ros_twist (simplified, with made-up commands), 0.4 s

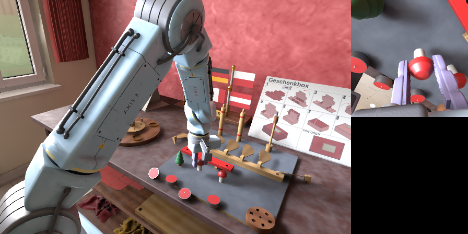R 515 -39 62, -1 0 -100, 87 -50 0, 28. Base. Camera -16 -336 500, 74 54 -41, 60 -80 3

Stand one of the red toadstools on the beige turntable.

twist: {linear: {x: 0.016, y: 0.140, z: 0.132}, angular: {x: 0.00, y: -0.02, z: -0.25}}
gripper: {position: 0.000}
cmd_vel: {linear: {x: 0.000, y: 0.000}, angular: {z: 0.000}}
